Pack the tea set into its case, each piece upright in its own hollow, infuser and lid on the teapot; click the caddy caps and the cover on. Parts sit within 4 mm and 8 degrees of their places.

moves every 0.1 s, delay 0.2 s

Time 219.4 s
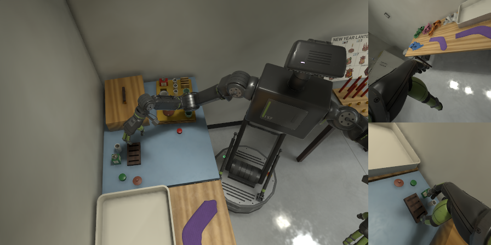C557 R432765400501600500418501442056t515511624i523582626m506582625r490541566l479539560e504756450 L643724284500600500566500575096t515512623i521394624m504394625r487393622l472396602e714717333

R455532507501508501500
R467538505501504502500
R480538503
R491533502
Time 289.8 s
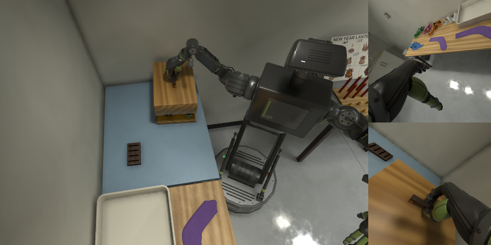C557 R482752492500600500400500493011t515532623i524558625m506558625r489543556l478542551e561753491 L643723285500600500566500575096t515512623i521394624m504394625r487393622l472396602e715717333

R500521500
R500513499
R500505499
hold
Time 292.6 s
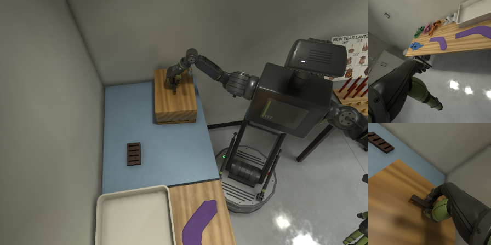C557 R482766492501600501400501493011t515532623i524558625m506558625r489543556l478542551e566758485 L643723285500600500566500575096t515512623i521394624m504394625r487393622l472396602e715717333

hold
Ri499491497
hold
hold
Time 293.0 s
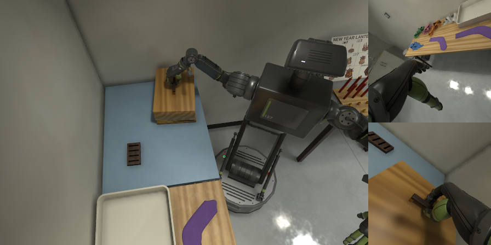C557 R482765492501600502400502494011t516533623i523559625m506558625r489543556l478542551e566758485 L643723285500600500566500575096t515512623i521394624m504394625r487393622l472396602e715717333

R500499500500498501500
R500500501499494502500
R500502501498494502500
R500503500499497501500
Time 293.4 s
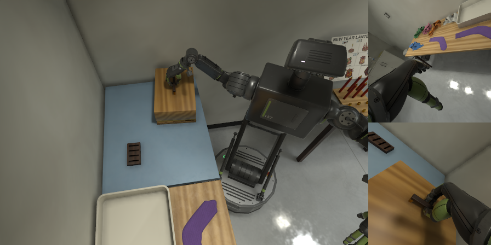C557 R482765492501600502400501492011t516533623i524559625m506559625r489543556l478542551e566758485 L643723285500600500566500575096t515512623i521394624m504394625r487393622l472396602e715717333

R500503499
R500503499
R500504499
R500505499
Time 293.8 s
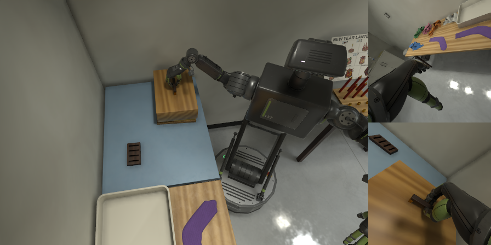C557 R482767493499600500401499487011t516532624i524559625m506559625r489543556l478542551e567758485 L644723285500600500566500575096t515512623i521394624m504394625r487393622l472396602e715717333

R499498500
R499498500
hold
R500499499
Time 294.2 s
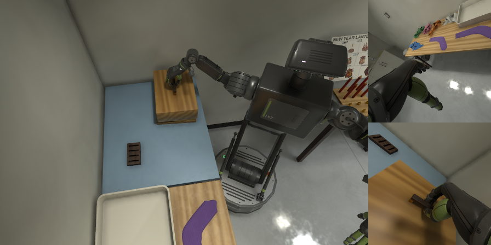C557 R482767493499600500401499487011t516533623i524559625m506559625r489543556l478542551e568758484 L644724285500600500566500575096t515512623i521394624m504394625r487393622l472396602e715717333

hold
Rt501515495m500493497
hold
R500497499
R500494499500501500500
R499493499501502500500
R500494498501503501500
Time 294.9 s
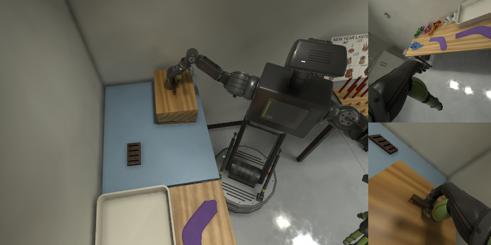C557 R482767493499600500401499487011t516532624i524559625m506559625r489543556l478542551e568758485 L644723285500600500566500575096t515512623i521394624m504394625r487393622l472396602e715717333

R500496498
R500497499500501500500
hold
hold
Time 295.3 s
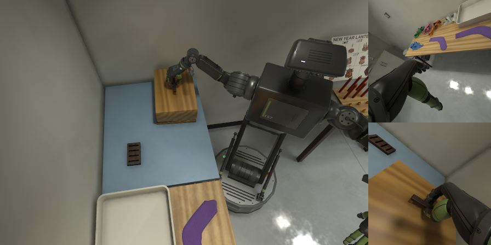C557 R482766492498600501400498490011t515532623i524559625m506559625r489543556l478542551e568758484 L643723285500600500566500575096t515512623i521394624m504394625r487393622l472396602e715717333

hold
hold
R499499499
R498500500
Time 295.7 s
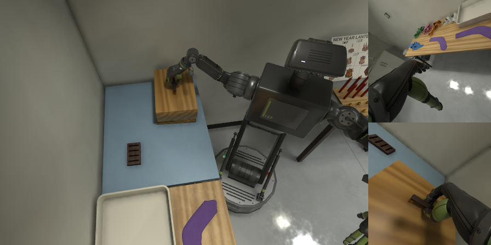C557 R482765492499600501400499491011t515532623i524559625m506559625r489543556l478542551e567758485 L643723285500600500566500575096t515512623i521394624m504394625r487393622l472396602e715717333

R498500500
R499500499
R500500499
R500500499
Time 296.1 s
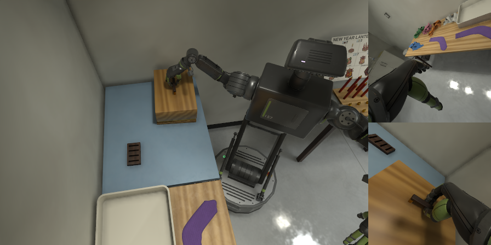C557 R481766493499600501400499491011t515532623i524559625m506559625r489543556l478542551e567758485 L643723285500600500566500575096t515512623i521394624m504394625r487393622l472396602e715717333

R500500499
R500501499
R500501500
R500501500
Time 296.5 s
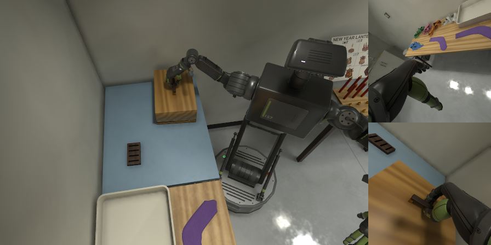C557 R481767492499600501400499490011t515532623i524559625m506559625r489543556l478542551e568758484 L644723285500600500566500575096t515512623i521394624m504394625r487393622l472396602e715717333

R499503499
R499505499
R499498500
hold
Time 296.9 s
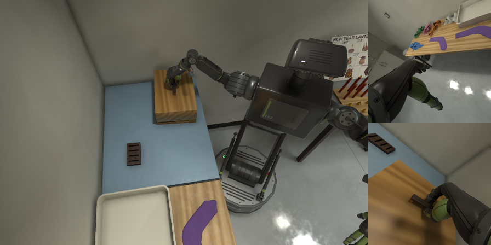C557 R481767492498600501400498490011t515532623i524558625m506559625r489543556l478542551e568759484 L644724285500600500566500575096t515512623i521394624m504394625r487393622l472396602e715717333

R499499500
hold
R500499499
hold
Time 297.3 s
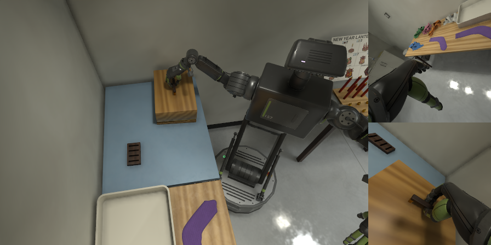C557 R481767493499600501400499491011t515532623i524558625m506559625r489543556l478542551e568759484 L643723285500600500566500575096t515512623i521394624m504394625r487393622l472396602e715717333

hold
R500498499
R500497499
hold
R500497499500501500500
hold
R500498500500501500500
hold
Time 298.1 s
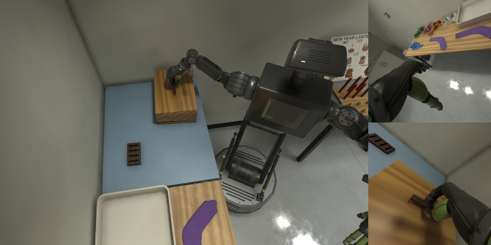C557 R481767492499600500400499491011t515532623i524558625m506559625r489543556l478542551e568758484 L643723285500600500566500575096t515512623i521394624m504394625r487393622l472396602e715717333

R500498500500501500500
R500498499
hold
hold
hold
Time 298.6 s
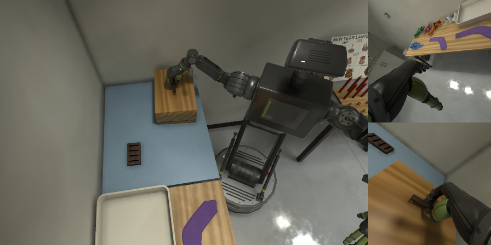C557 R482767493499600500400499492011t515532623i524558625m506559625r489543556l478542551e568759484 L643723285500600500566500575096t515512623i521394624m504394625r487393622l472396602e715717333

hold
hold
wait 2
R499499500
R499500500
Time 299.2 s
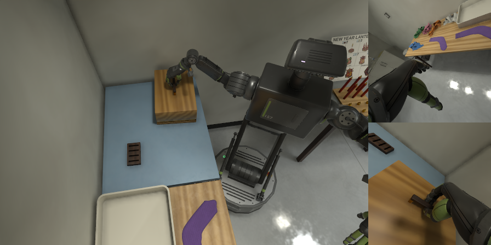C557 R482767492499600500400499492011t515532623i524558625m506559625r489543556l478542551e568759484 L643723285500600500566500575096t515512623i521394624m504394625r487393622l472396602e715717333

R499501500
R500501499
R500501499
R500502499
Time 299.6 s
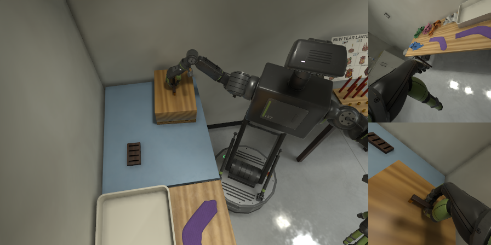C557 R481768493499600500400499493011t515532623i524558625m506559625r489543556l478542551e568759484 L643723285500600500566500575096t515512623i521394624m504394625r487393622l472396602e715717333

R500503499
R500503499
R500502499
R500502499
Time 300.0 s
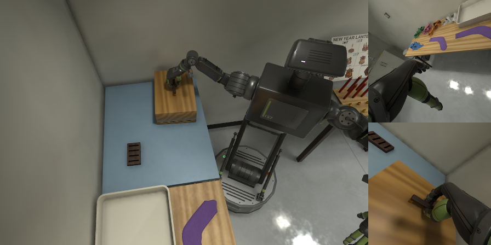C557 R481770493499600500400499492011t515532623i524558625m506559625r489543556l478542551e568759483 L644723285500600500566500575096t515512623i521394624m504394625r487393622l472396602e715717333

R499503500
R499504500
R499498499
R499498500
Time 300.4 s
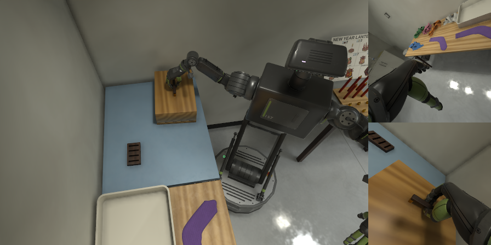C557 R482770493498600501400498492011t515532623i524558625m506558625r489543556l478542551e569760482 L644724285500600500566500575096t515512623i521394624m504394625r487393622l472396602e715717333

hold
hold
hold
hold
Rt501519493i498489496m500491496
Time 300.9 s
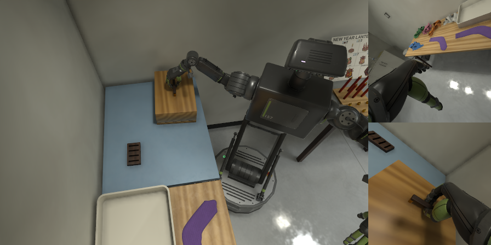C557 R482770493499600500400499492011t515532624i524558625m506559625r489543556l478542551e569759483 L644724285500600500566500575096t515512623i521394624m504394625r487393622l472396602e715717333

Rt503532485i497483492m499485492r500500501l501500501
Rt504539479i496479490m499481490
Rt505541478i496477489m498479489
Rr500500499
Rt505541477l500500499
Rm499480489
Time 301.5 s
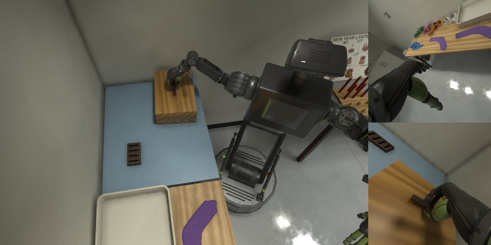C557 R481770493499600500400499492009t515533623i523557625m504557625r490543557l478542551e569760483 L644723285500600500566500575096t515512623i521394624m504394625r487393622l472396602e715717333

R499501499
R499504499
R499506500
R499507500
R499510500500501499500
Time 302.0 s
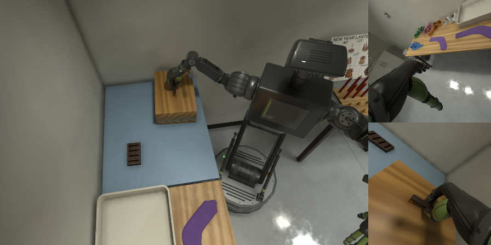C557 R482770492498600501400498492009t515533623i522557625m506558625r490543556l478542551e569760483 L644724285500600500566500575096t515512623i521394624m504394625r487393622l472396602e715717333

R499512500
R499513500t506540478m498479488
R499515500
R499517500
